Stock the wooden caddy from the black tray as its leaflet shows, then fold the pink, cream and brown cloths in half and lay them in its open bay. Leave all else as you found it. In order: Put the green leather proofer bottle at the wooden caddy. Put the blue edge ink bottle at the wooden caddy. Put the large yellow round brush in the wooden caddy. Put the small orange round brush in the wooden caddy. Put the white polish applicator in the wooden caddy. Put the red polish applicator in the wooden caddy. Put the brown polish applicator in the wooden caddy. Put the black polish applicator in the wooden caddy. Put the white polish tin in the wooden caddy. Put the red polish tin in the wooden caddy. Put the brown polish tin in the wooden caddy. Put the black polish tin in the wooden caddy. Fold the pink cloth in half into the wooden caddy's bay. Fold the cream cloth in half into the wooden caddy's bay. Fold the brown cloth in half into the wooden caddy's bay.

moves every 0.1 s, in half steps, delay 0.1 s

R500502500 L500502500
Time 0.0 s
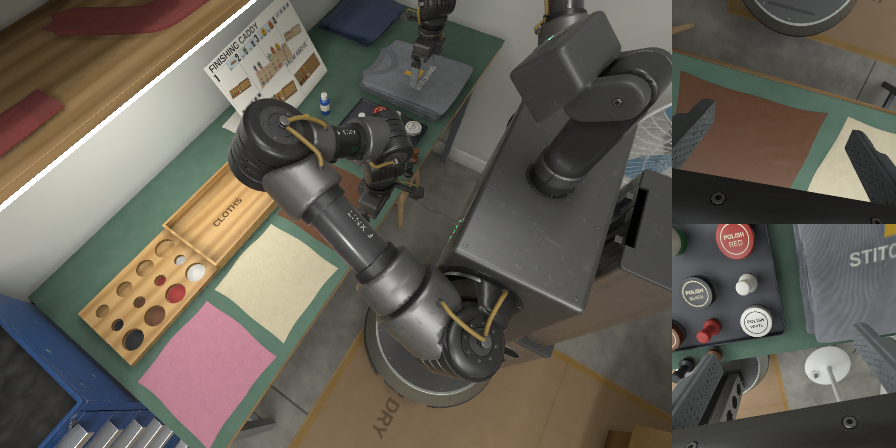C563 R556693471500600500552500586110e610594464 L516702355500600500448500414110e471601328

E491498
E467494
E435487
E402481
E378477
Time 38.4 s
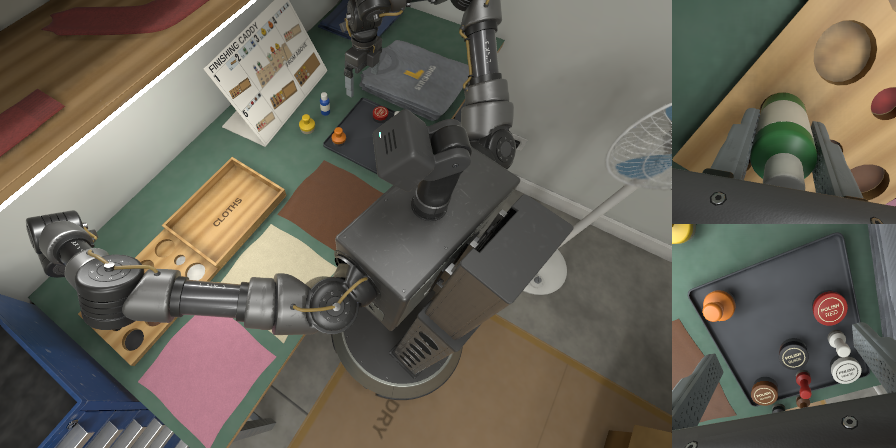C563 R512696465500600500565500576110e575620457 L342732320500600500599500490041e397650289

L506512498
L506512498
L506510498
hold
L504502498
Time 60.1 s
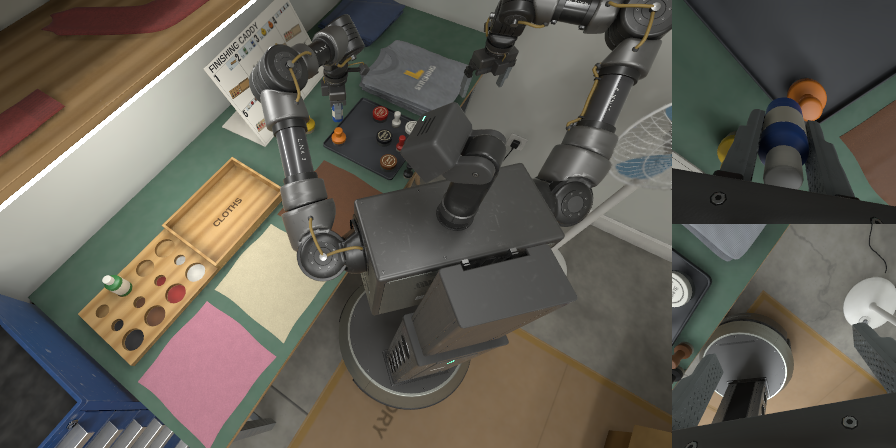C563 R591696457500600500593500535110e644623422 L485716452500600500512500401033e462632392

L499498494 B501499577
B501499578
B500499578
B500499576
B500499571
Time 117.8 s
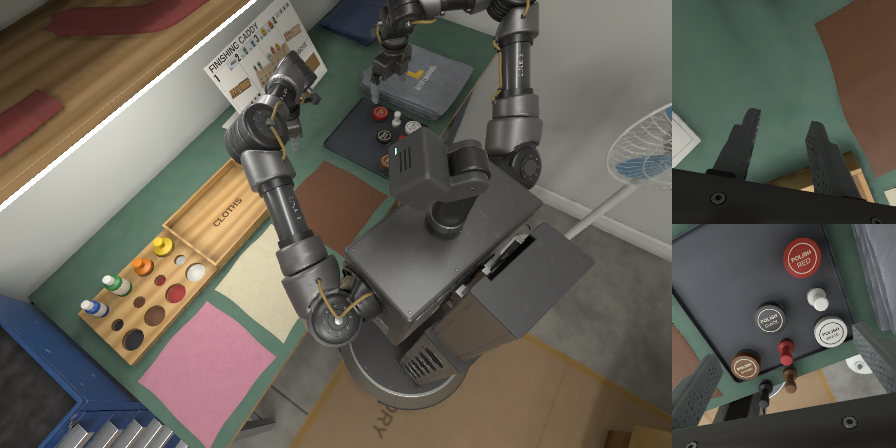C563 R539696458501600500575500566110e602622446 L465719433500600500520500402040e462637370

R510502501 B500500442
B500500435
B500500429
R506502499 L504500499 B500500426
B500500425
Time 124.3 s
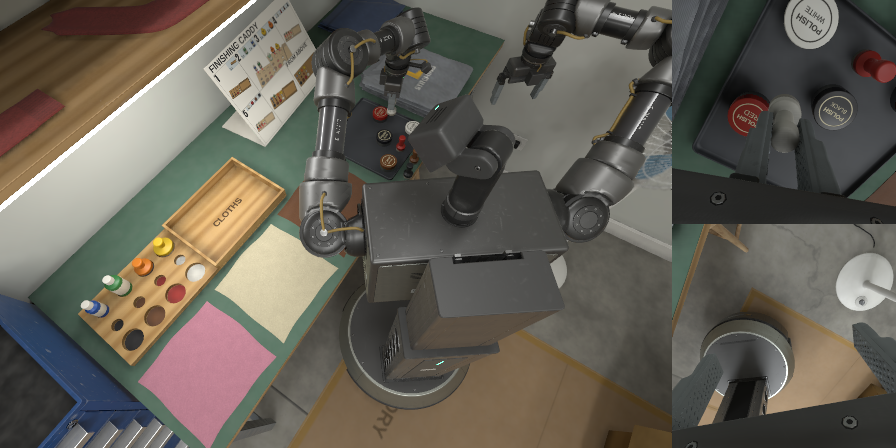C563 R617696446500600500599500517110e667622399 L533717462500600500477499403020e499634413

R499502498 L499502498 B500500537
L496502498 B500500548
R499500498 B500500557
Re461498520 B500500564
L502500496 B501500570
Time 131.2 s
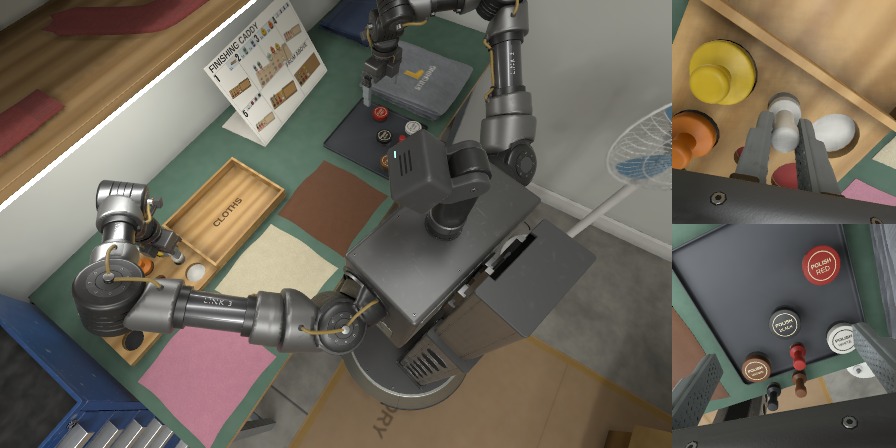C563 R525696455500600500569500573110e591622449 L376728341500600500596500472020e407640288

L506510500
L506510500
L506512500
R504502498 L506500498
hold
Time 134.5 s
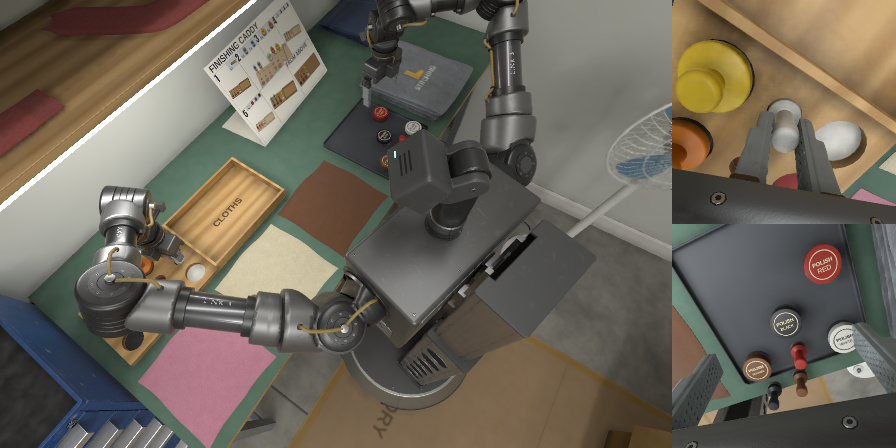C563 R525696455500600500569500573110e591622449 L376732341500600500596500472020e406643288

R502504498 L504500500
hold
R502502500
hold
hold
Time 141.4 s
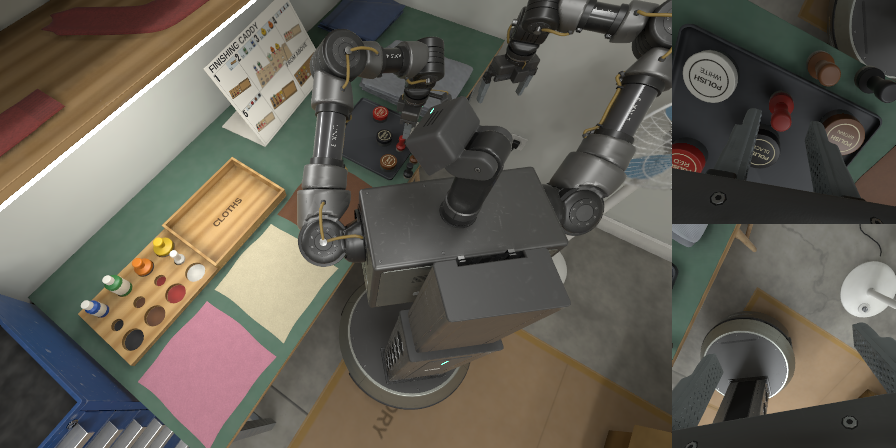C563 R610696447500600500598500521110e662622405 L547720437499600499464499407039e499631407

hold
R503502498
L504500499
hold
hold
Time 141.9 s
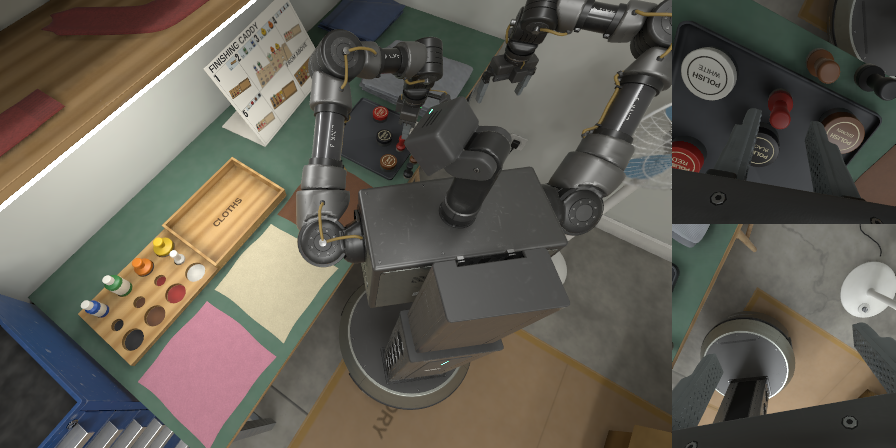C563 R610697448500600500598500521110e662622405 L546720437499600499464499407039e499631407

hold
R502502496 L497510499
L494522502
L491532504
L489538505502500499500
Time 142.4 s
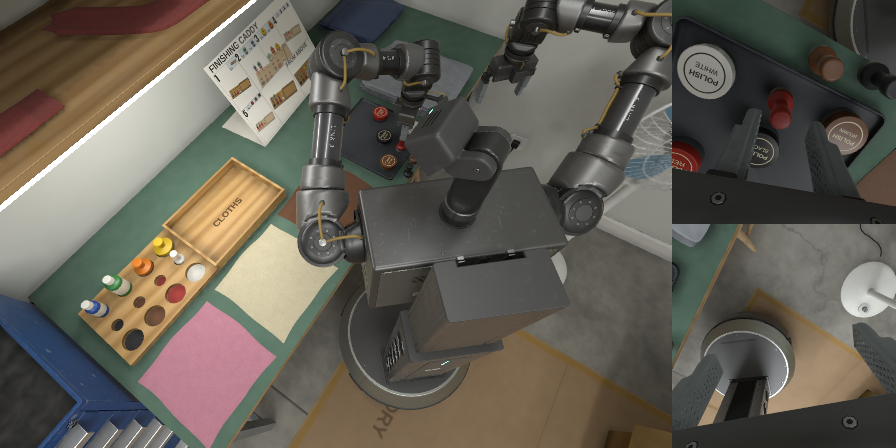C563 R610697447500600500598500521110e662622405 L544723438499600499464499407039e498633408

L493540505
L498542501
R503502498 L502536499
L502530499
L502518499
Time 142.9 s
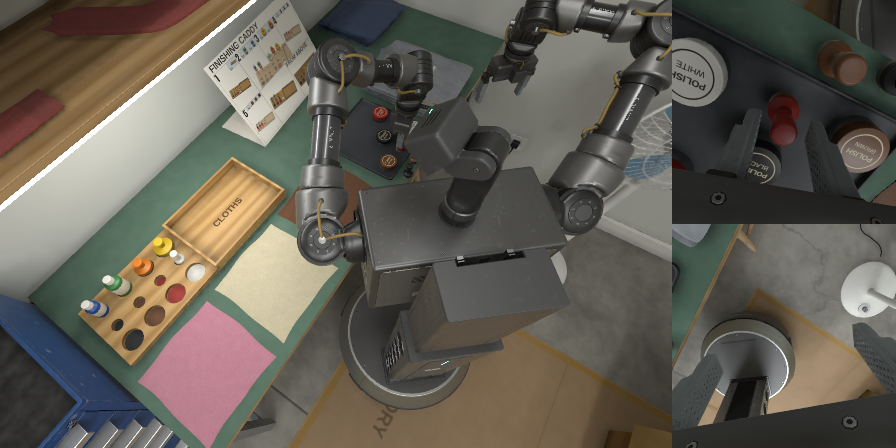C563 R610697447500600500598500521110e662622405 L543733438500600500464500407039e496639411

hold
hold
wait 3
L501502502
hold
hold
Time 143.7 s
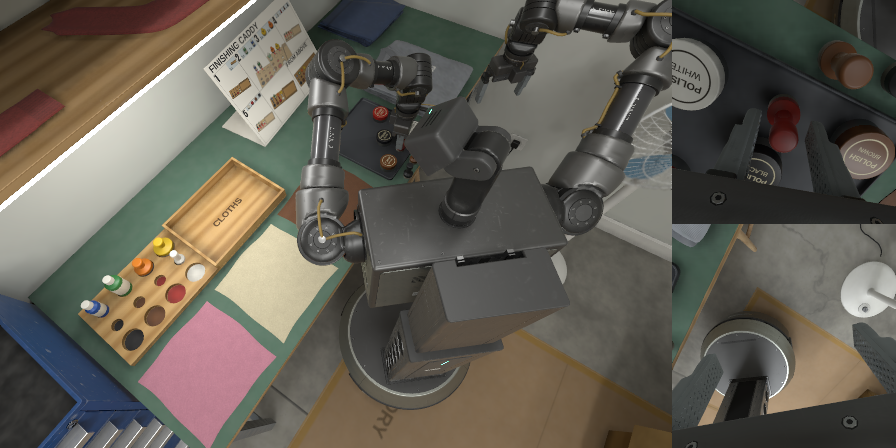C563 R609697447500600500598500521110e662622405 L543733439500600500464500407039e496639411

hold
L503500501500500500495
hold
L502500499500500500495
hold
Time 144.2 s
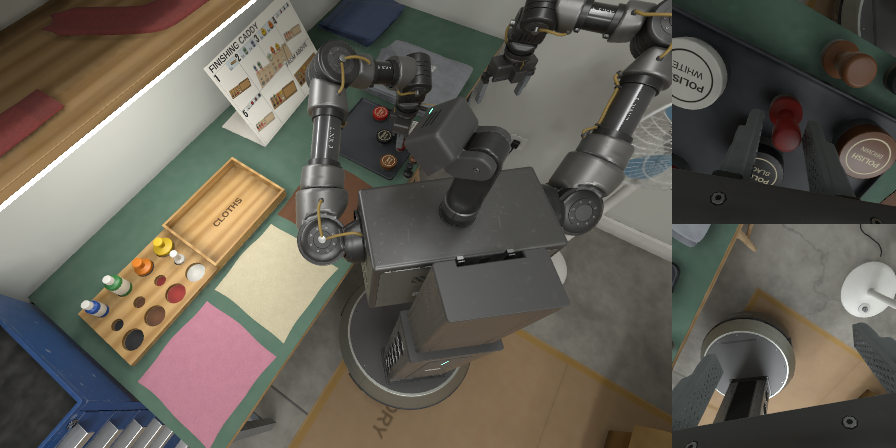C563 R609697447500600500598500521110e662622405 L543733439500600500464500407029e496639411

L503500498500500500495
hold
L503502498500500500495
hold
L502502499500500500495
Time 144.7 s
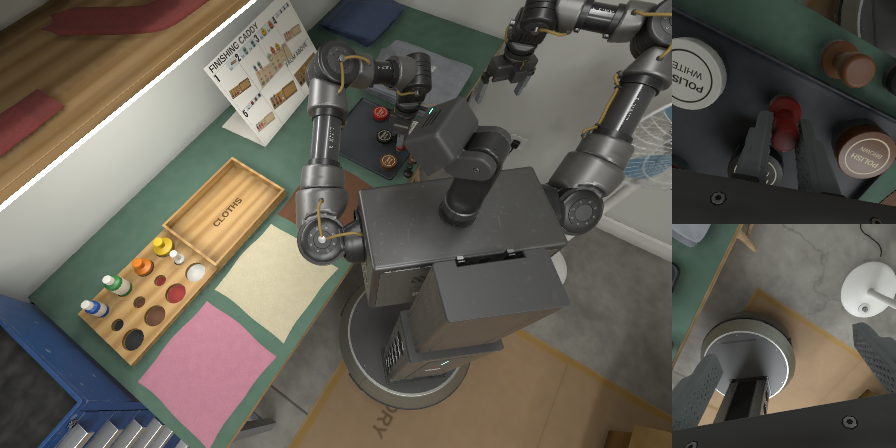C563 R609697447500600500598500521110e662622405 L543733439500600500464500407020e496639411

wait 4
L502490499
L502476499
L498458501500498500500
L493450505499496503500
L482448510499488503500
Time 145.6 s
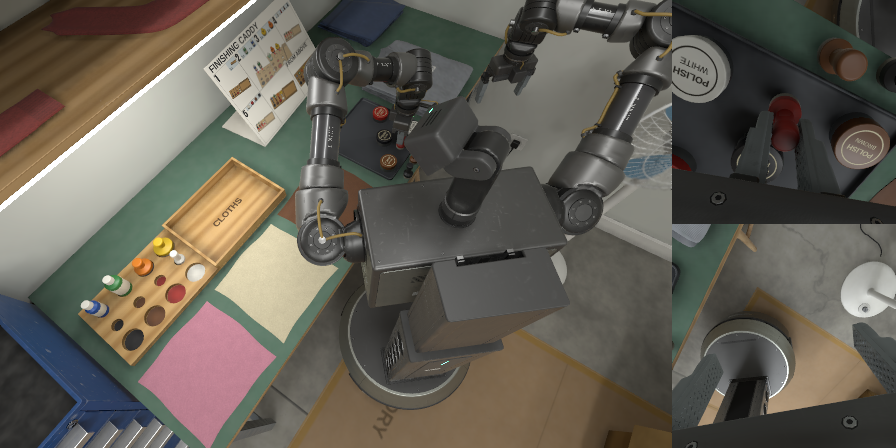C563 R610697447500600500598500521110e662622405 L542728439500600500465500406020e495635409

L477452513500482500500
L477464513500480500500
L481474511500484500500
L489486505
hold
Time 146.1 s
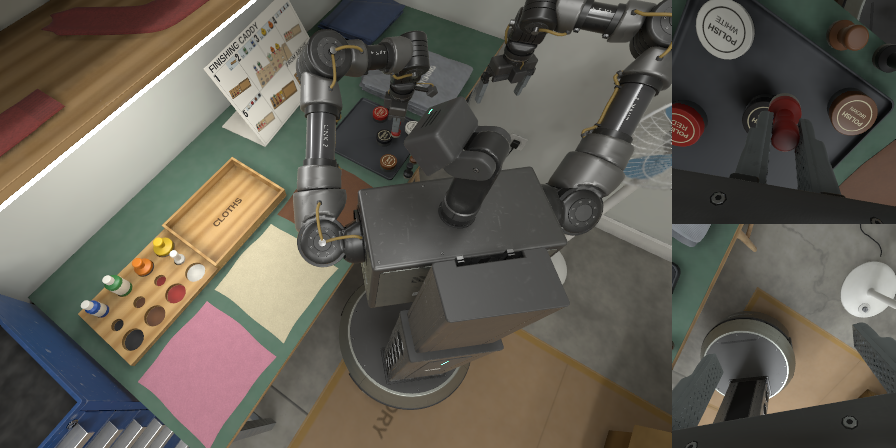C563 R609697447500600500598500521110e662622405 L537718442500600500478500403020e491630407

hold
hold
hold
B500500503
B500500511
B500500524
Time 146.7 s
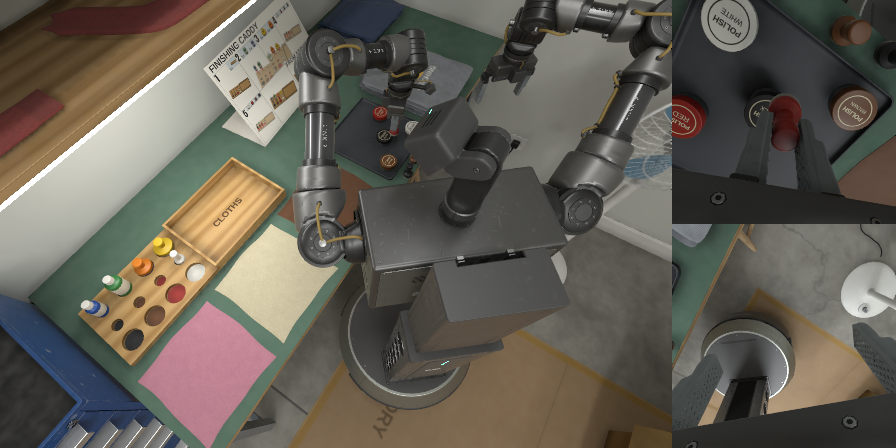C563 R608697448500600500597500522110e660622407 L535718442500600500479500402020e490630406

B500500537
R497500499e459498521 L497502499 B500500548
B500500558
B500500565
L501500497 B500500570
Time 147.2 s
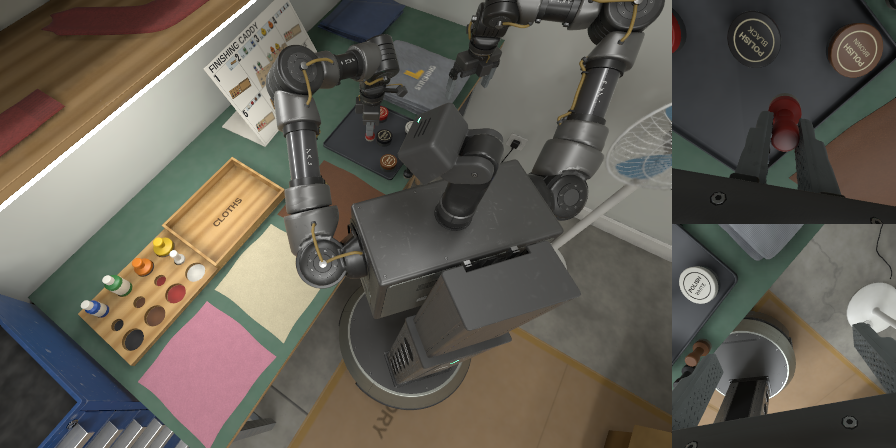C563 R581697456500600500591500541110e640623426 L510718436500600500498500400020e473630392

R503502497 B500500573
B500500576
R501502498 B500500575
B500500570
B500500564
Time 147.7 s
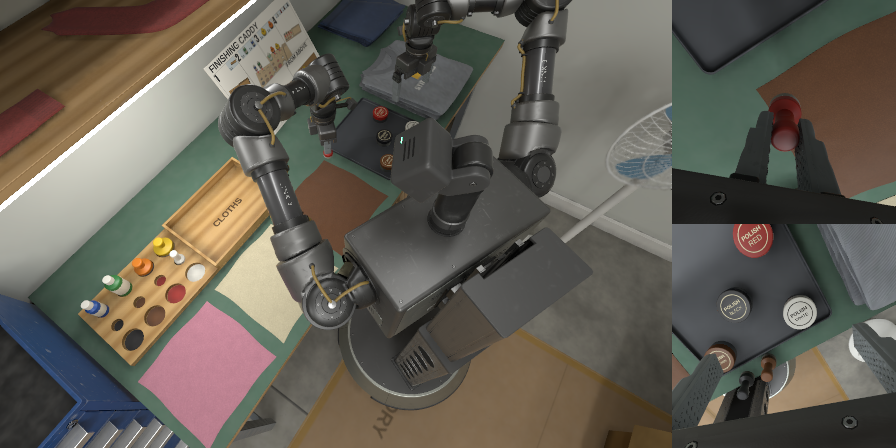C563 R540697457500600500576500565110e606623445 L478718418500600500526500403020e454630366

B500500558
B500500549
R506502502 B500500537
L506502502 B500500526
R508502502 B500500513
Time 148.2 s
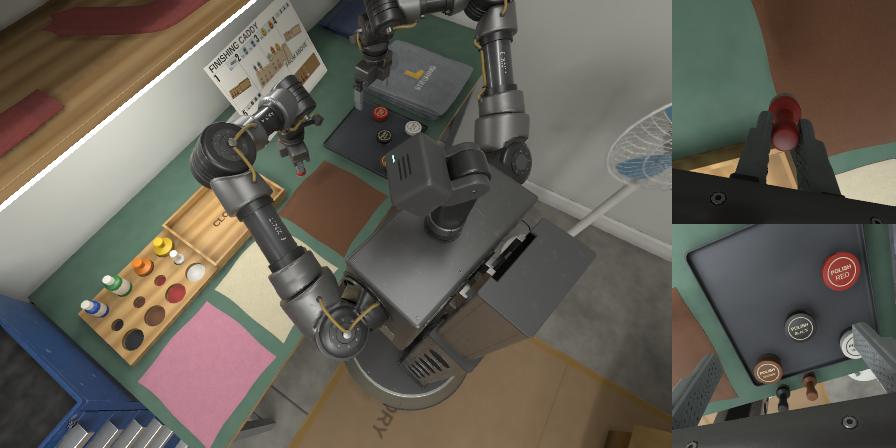C563 R516697452501600500564500576110e583623451 L461718403500600500542500409020e447630348

R510502503e463484484 L508500504
hold
hold
hold
hold
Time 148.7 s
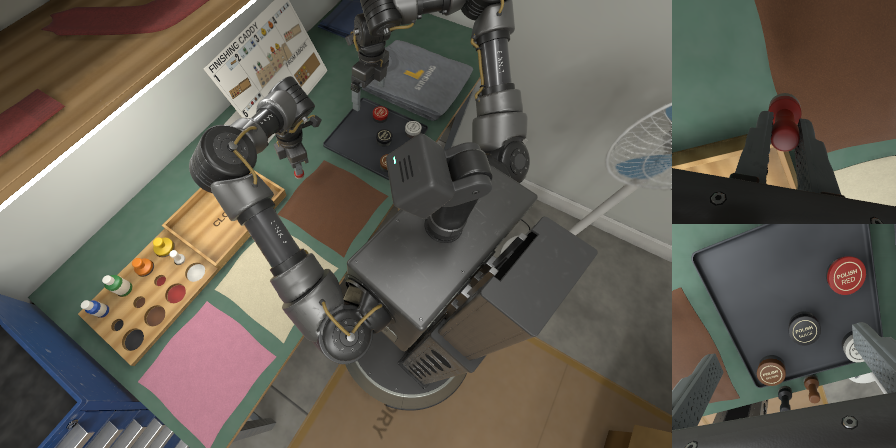C563 R516697452500600500564500577110e583622451 L461718403500600500542500409020e447630347

hold
hold
R504502498 L494500492500498500500
L483500481500494500500
L470502468500492500500
L460502460500490500500
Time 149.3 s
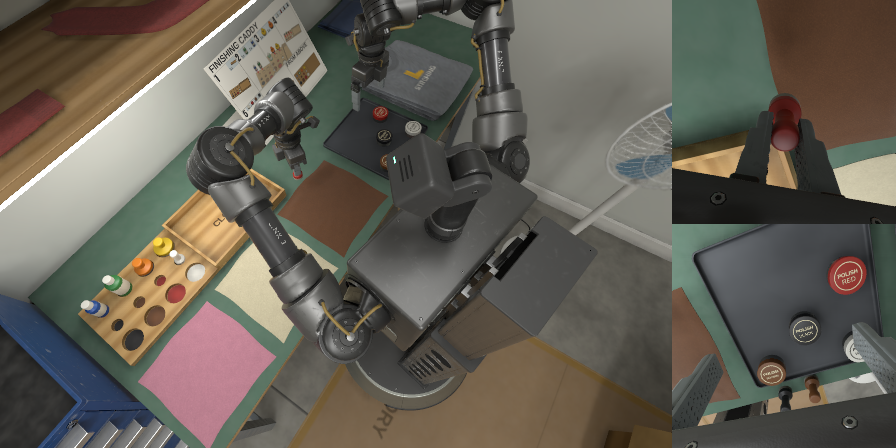C563 R516697452500600500564500577110e583622451 L459718401500600500544500410020e444630344

L449502449500486500500
L441500441500482500500
L432500430498480500500
L426500426498480500500
L424502424500478502500
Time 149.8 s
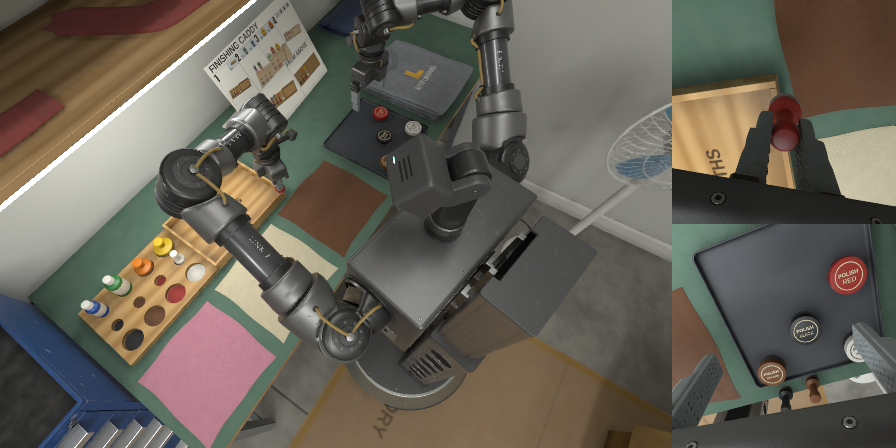C563 R516697452500600500564500577110e583622451 L442718385500600500558500418020e429630329

L424502424500478502500
L424500424498478500500
L424500424498478500500
L426500426500480500500e455512403
L424502424500480502500e461512406
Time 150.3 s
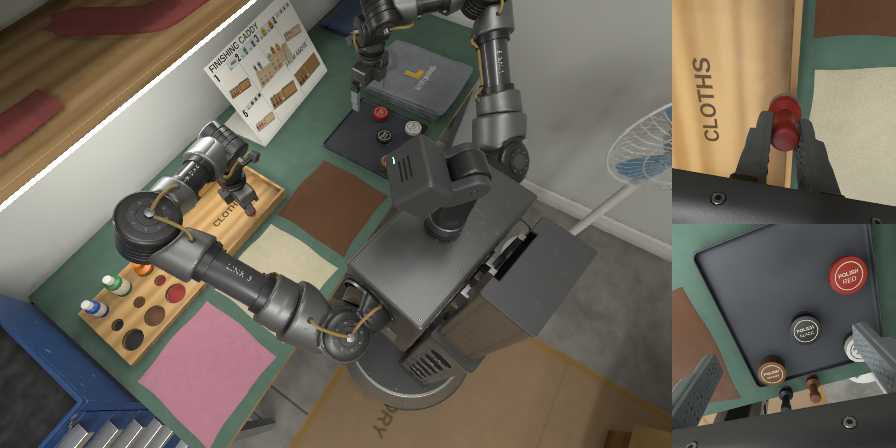C563 R516697452500600500564500577110e583622451 L424718367500600500571500429020e418630308

L424500424500478502500e465516408
L424500426500478500500e469522412
L424502426500478500500
L426500426500480500500
L426500424498480502500
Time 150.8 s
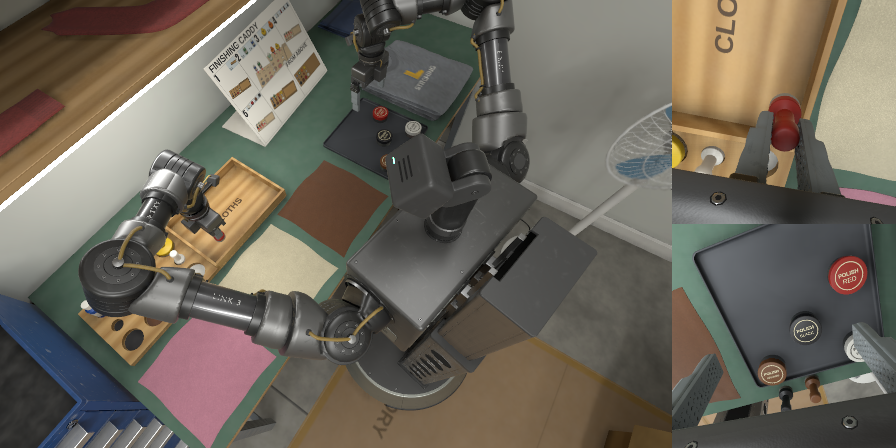C563 R516697452500600500564500577110e583622451 L402718346500600500583500445020e412633288

L424502426498478502500
L422504431500476502500
L419508441500476500500
L417512453500476500500
L418518465500476502500e489526511
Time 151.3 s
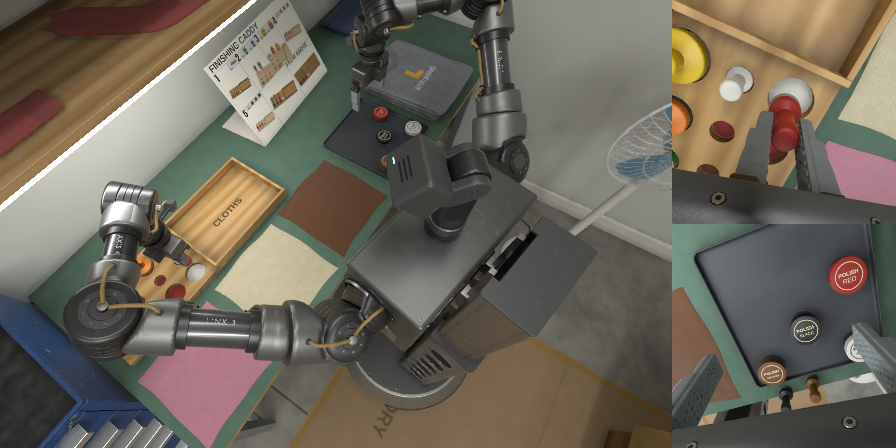C563 R516697452500600500564500577110e583622451 L383719331501600500592499461020e410637276

L427518476500478502500
L441516483500482502500
L459512488500486502500
L472508492500490502500
L486504497
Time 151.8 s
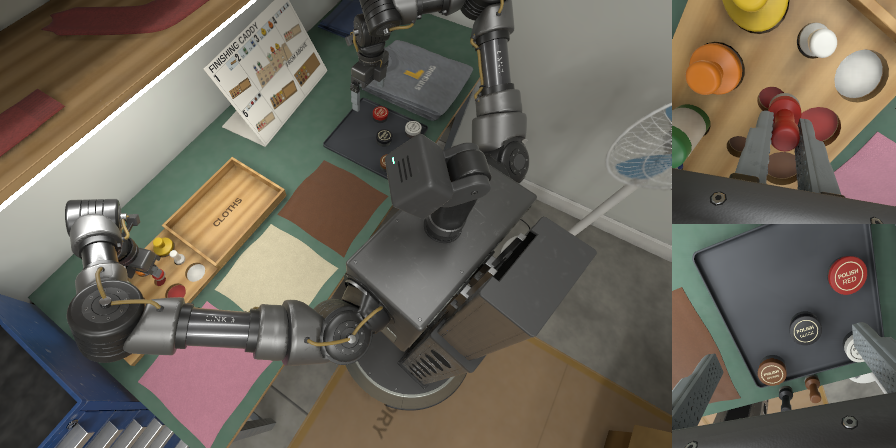C563 R516697452500600500564500577110e583622451 L367723325500600500597500476020e409640279

L500502500500498500500
hold
hold
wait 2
L510502499
hold
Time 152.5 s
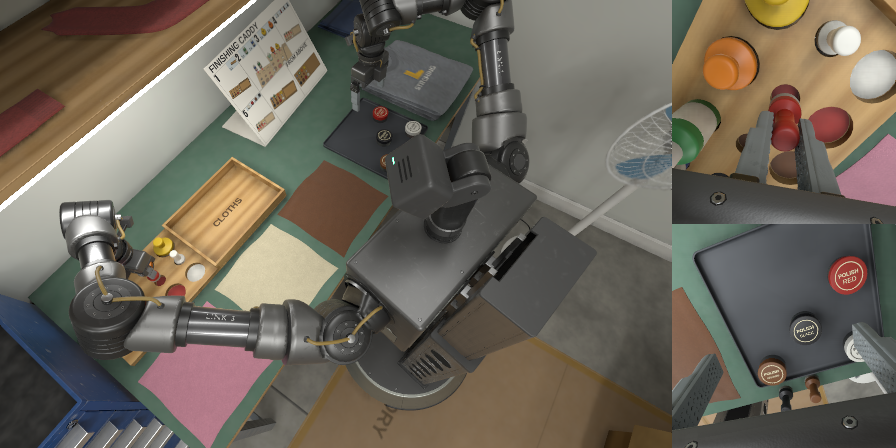C563 R516697452500600500564500577110e583622451 L365723325500600500597500477020e409640280

hold
hold
L506502500
L506506500
L506510500
L506512500
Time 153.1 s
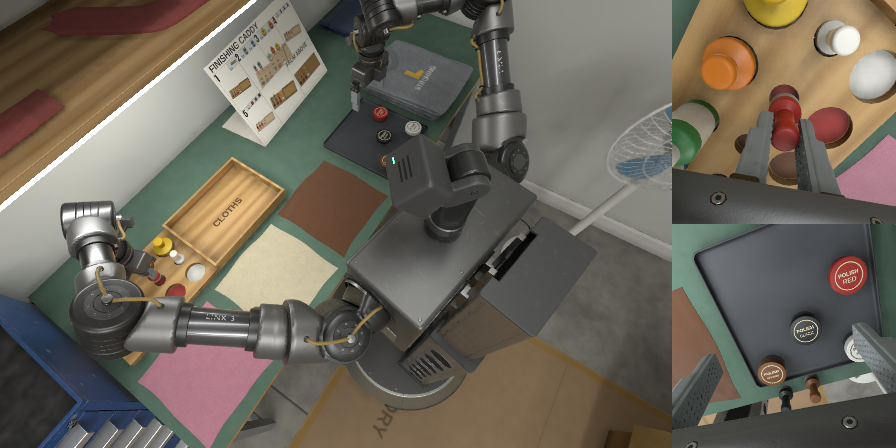C563 R516697452500600500564500577110e583622451 L365724325500600500597500477020e409640280

L506512500
L506512500
L506512498
L508512498
L508512498
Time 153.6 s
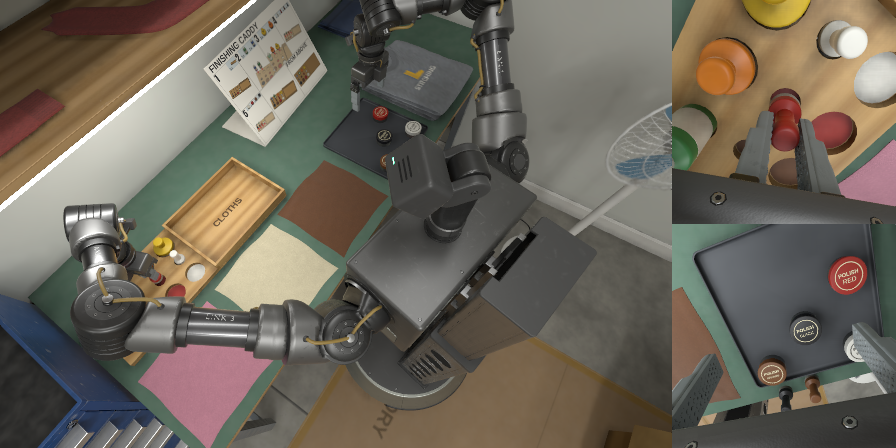C563 R516697452500600500564500577110e583622451 L365727325500600500597500477020e408642279

L508512500
L506512500
L506512500
L506512500
L506512498
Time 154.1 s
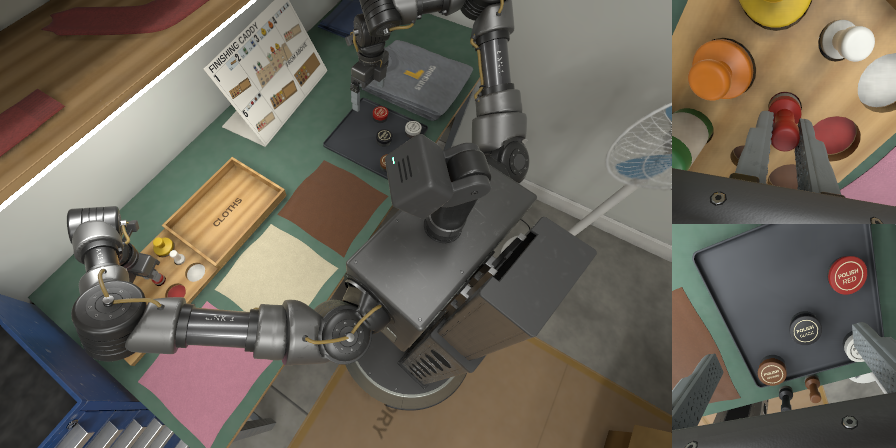C563 R516697452500600500564500577110e583622451 L365730325500600500597500477020e408644280

L508512498
L508512498
L506514500
L506514500
L506512500
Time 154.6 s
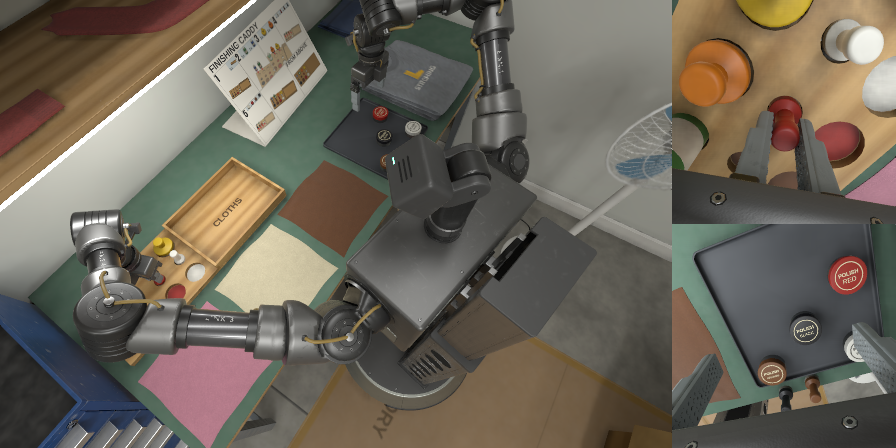C563 R516697452500600500564500577110e583622451 L365732325500600500597500477020e407645280

R504502498 L506500498
hold
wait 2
R504502500
hold
L508500500500500500516
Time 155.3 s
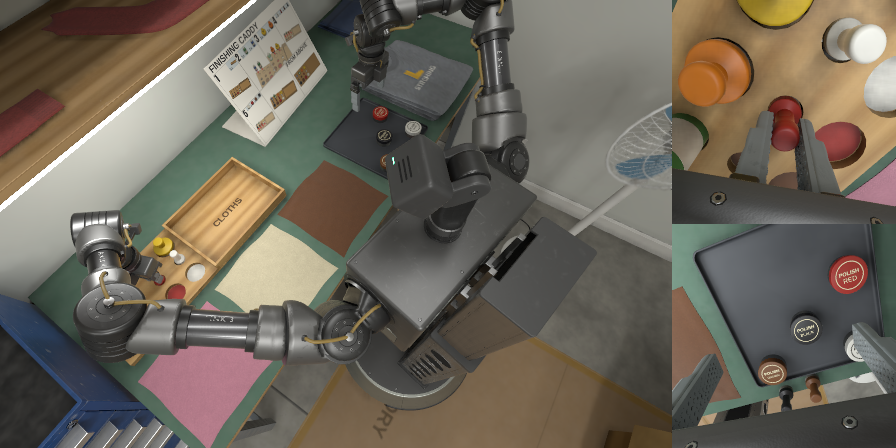C563 R516697451500600500564500577110e583622451 L365732325500600500597500477020e407645279

hold
hold
hold
hold
L506502500
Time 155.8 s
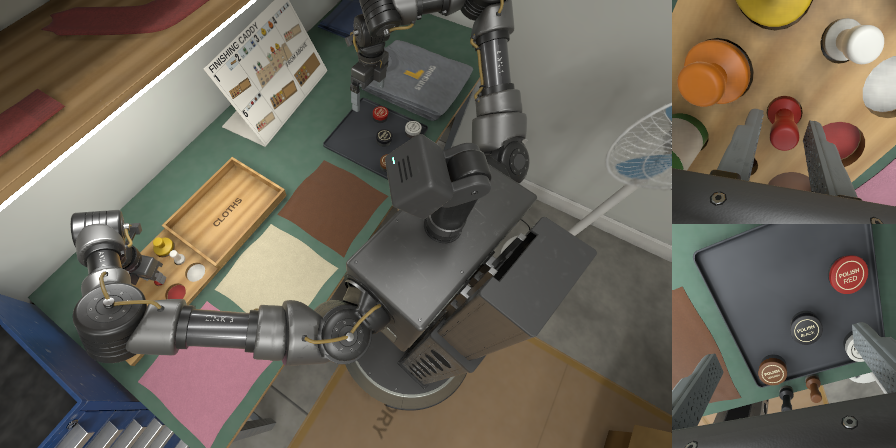C563 R516697451500600500564500577110e583622451 L365732325500600500597500477036e407645279

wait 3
L506488498
L506474498
L508456500
L514448503
L535456518500506500500
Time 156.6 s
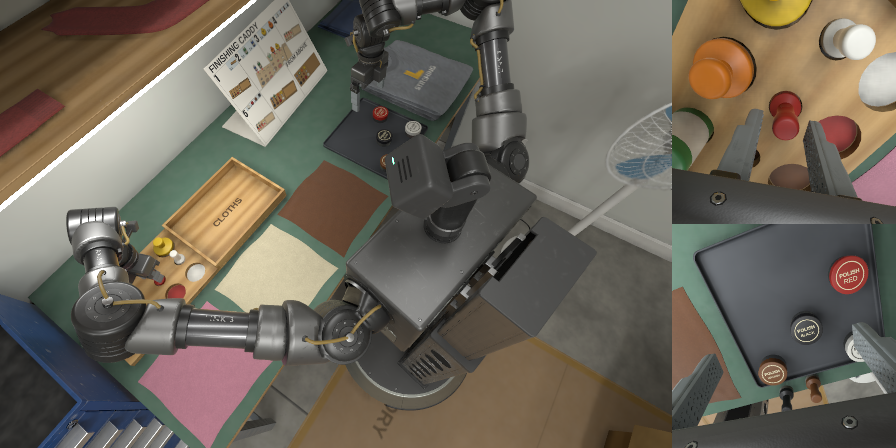C563 R516697451500600500564500577110e583622451 L365726325500600500597500477036e408641279

L560474534498512498500
L581490549498518498500
L595498558500522500500
L601500560500524500500
L601500558500524498500
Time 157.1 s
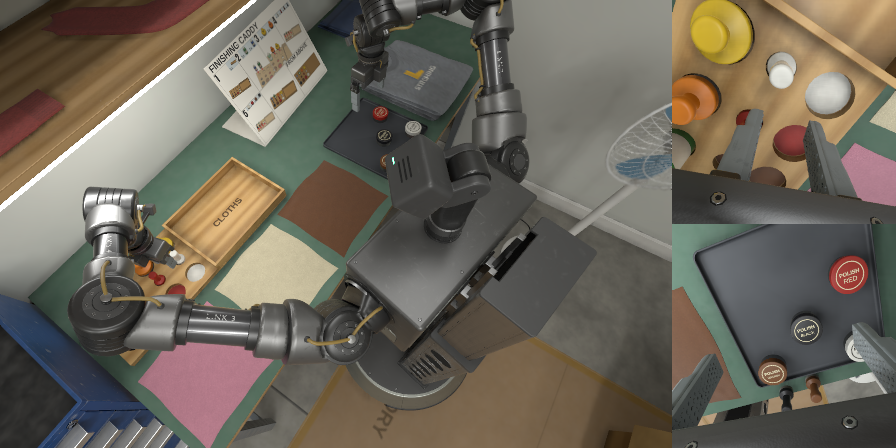C563 R516697451500600500564500577110e583622451 L381721335499600500593501464036e410638282

L601500560500524498500e504496540
L601502560500522498500
L601500562500522500500
L601500560500524498500
L599500560500524498500
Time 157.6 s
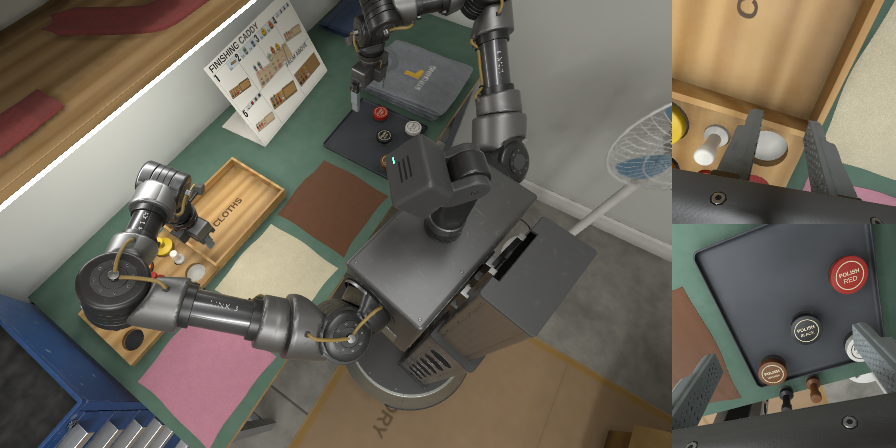C563 R516697451500600500564500577110e583622451 L407721352500600500583500445036e412634294

L599500560500524498500
L599500560500522500500
L599500560500522500500
L599498560500524500500e523498559
L599498560500524498500e527496560
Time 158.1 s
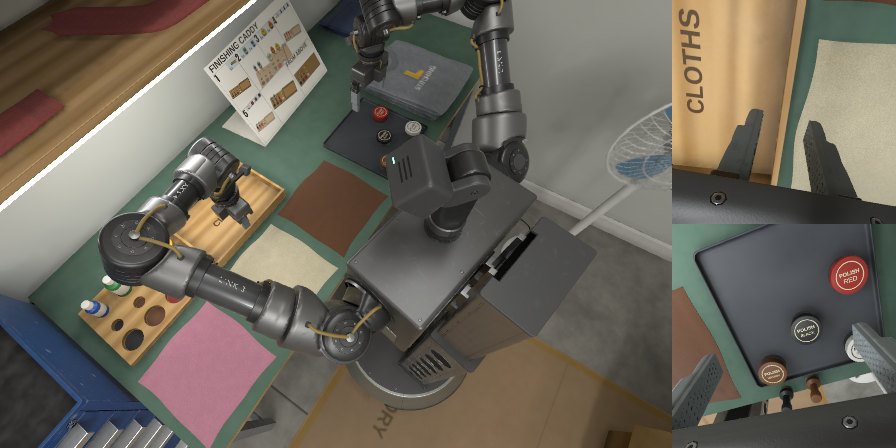C563 R516697451500600500564500577110e583622451 L428721365500600500572500431036e419632312

L599498560500524498500
L599500560500522500500
L597500560500522500500
L597500560500522500500
L597500560500524500500
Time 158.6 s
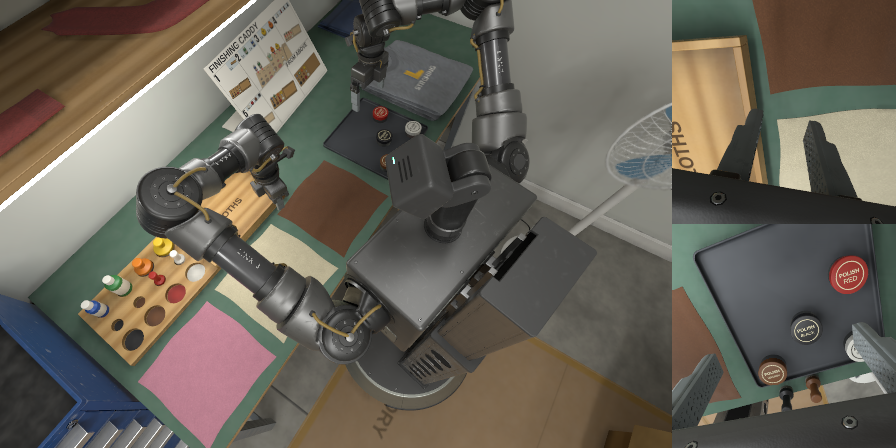C563 R516697451500600500564500577110e583622451 L454720382500600499555499417036e431630332

L597500558500524500500
L593500555502522498500
L585500553502520498503
L572500544500518500500
L562500538500514500500
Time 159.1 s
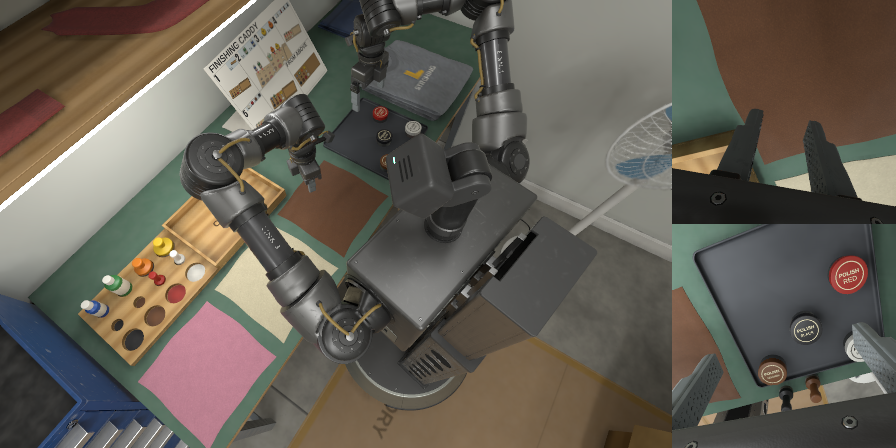C563 R516697451500600500564500577110e583622451 L474720394500600500540499408039e447631348

L546500529500510500500
L533500520502508500500
L519500511
hold
hold
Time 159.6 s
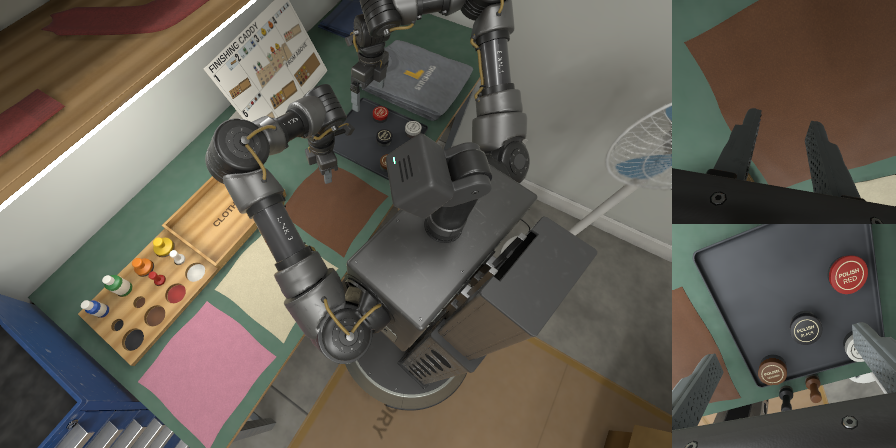C563 R516697451500600500564500577110e583622451 L483720399500600500533500406039e454631352

hold
hold
hold
L500502502
hold
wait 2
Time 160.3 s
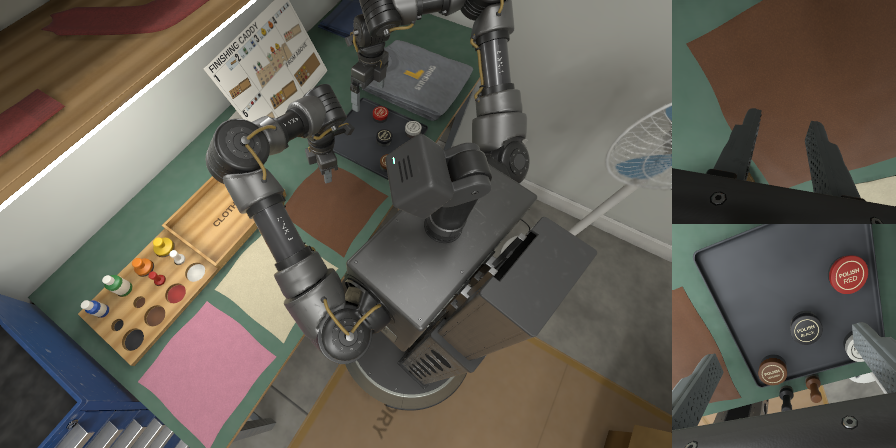C563 R516697451500600500564500577110e583622451 L482720399500600500533500406039e453631352

hold
B500500494
B500500483
B500500469
R510502502 B500500458
L508500504 B500500449
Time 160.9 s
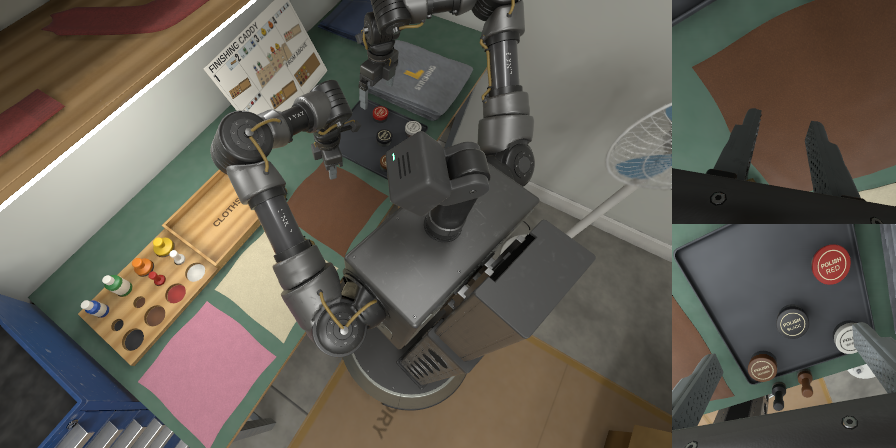C563 R527697454500600500570500571110e594622448 L490720405501600500525500403039e457631361

B500500440
B500500432
R506502499 L504502500 B500500428
B500500425
B500500423
